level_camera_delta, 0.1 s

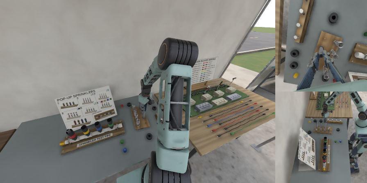R 59 625 525, 0 100 1, -66 0 -75, 18. Base. Camera 754, 0 62 78, 100 0 0

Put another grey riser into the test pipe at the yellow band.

R498465498500500500494 B500500500
